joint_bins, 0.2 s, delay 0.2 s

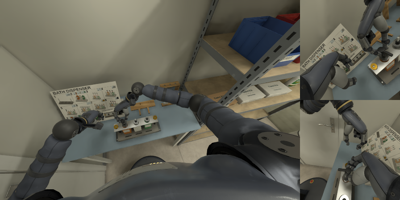R joints 50 18 -70 88 86 -63 -13, 400 86 199, -44 10 -89, 22 98 0, 13, tips 15 33 124, 24 62 125, 6 61 125, -10 43 56, -22 41 51. L joints -2 39 -17 135 22 -81 28, 406 212 217, 0 0 -100, -98 18 0, 37, tips 15 -21 124, 24 -73 125, 6 -72 125, -10 -41 66, -21 -39 60. Torso joints 924. Base. Camera 120 -17 765, 56 -13 -82, -23 -97 0

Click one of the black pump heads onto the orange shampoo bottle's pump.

127 129 127 130 123 132 131 1 128 128 128 128 128 128 128 128 128 128 128 128 128 128 128 128 128 129 127 129 129 128 98 128 128 128 128 128 128 128 128 128 128 128 128 128 128 128 128 128 128 128
